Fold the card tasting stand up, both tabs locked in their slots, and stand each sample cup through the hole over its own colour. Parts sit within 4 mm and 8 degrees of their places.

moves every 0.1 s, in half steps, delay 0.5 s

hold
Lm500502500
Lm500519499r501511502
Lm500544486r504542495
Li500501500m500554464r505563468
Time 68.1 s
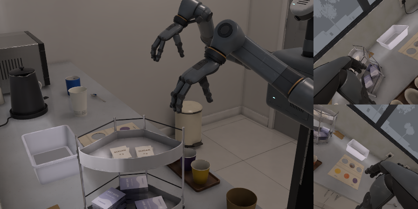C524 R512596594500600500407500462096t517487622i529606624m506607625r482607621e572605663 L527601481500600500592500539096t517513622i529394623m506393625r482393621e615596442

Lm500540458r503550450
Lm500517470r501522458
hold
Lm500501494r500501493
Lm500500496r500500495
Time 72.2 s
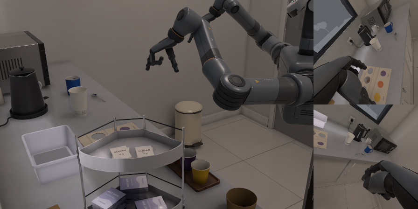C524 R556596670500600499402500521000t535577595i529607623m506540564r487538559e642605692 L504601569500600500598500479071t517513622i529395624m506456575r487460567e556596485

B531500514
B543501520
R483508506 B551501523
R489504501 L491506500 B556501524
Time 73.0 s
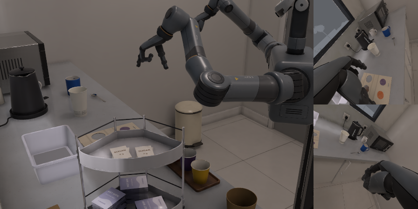C524 R544596675500600500403500523000t535577595i529607623m506540564r487538559e637605696 L490601575500600500597501477071t517513622i529395624m506456575r487460567e541596492

L509494500 B511500504
R513494500
hold
hold
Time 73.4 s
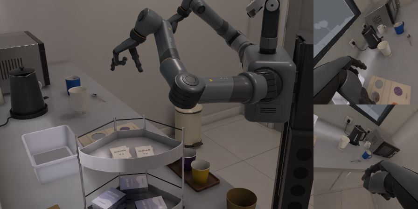C524 R510597672500600500401501516000t535577595i529607623m506540564r487538559e599605700 L464602568500600500599500485071t517513622i529395624m506456575r487460567e520596489

hold
hold
hold
hold
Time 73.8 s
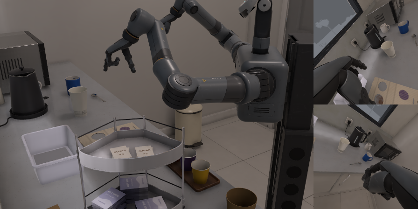C524 R508596672500600500401500515000t535577595i529607623m506540564r487538559e595605701 L463601568500600500599500485071t517513622i529395624m506456575r487460567e518596489

R491514482499488503500 L487516497500494500500t500498501i499506502
R473532464496478506500 L467538496501486497500t500493502i499513502
R461542453496470506500 L449560496502478495500t500489502i499515499
R456548448495466507500 L439570495502474495500t500490501i499511496
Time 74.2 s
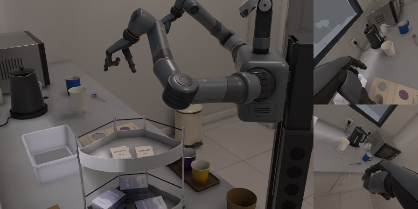C524 R507596672500600500401500515000t535577595i529607623m506540564r487538559e595605701 L462602568500600500599500485071t517513622i529395624m506456575r487460567e518596489

R457548445495464507500 L438574493500472496500t500489498i500509490
R462548445495464507500 L440574492500470496500t500490493i499511486
R460546446493466508500 L438574493500470496500t500489487i499511488
R458546447493466508500 L438576493500472496500t500489486i499509494
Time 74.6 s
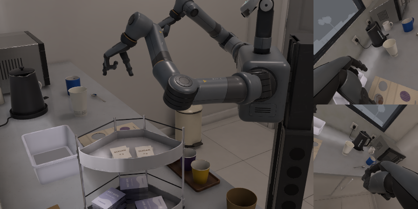C524 R504601667497600498400497505000t535577595i529607623m506540564r487538559e594607701 L458607567501600501600499492061t517509623i528405626m506456575r487460567e517598490

R458548447494464510500 L441580494500474496500t500490491i500503499e491520536
R457548445494464510500 L444582495500474496500t500499501i500503500e493520539
R459548444495466507500 L448582495501476497500t500492500i499510497m500500498r500500498e492522542
R458548447495466507500 L453584495501478497500t500499498i500501500m500501500r500499500
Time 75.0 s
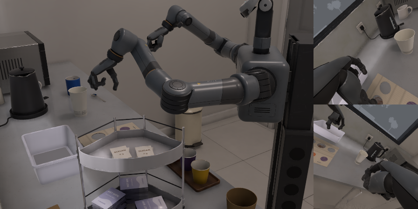C524 R495611655494600493403492478000t535577595i529607623m506540564r487538559e588615699 L444623565506600502599494514038t517493620i527422612m506456575r487460567e515603495

R458548447494466510500 L456584493501480497500t500500497m500500501r500500501
R458548447494466510500 L462582495501482497500t500502498m500500501r500500501
R458552447495464507500 L470570497502486499500t500498499
R458556447495464507500 L477552498500490500500
